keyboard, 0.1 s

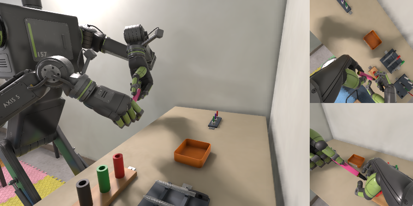R -86 183 480, 19 83 52, 94 1 -35, 14, tips 17 26 106, 17 68 108, 7 43 74, -10 40 66, -21 39 59. L -64 123 542, -30 56 -77, -48 -79 -39, 1, tips 17 -36 124, 16 -58 125, 7 -45 63, -10 -43 56, -22 -42 51. Base. Camera 1087, -1 27 96, 100 4 0

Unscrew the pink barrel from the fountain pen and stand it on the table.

L> k4 e6 l9 x1
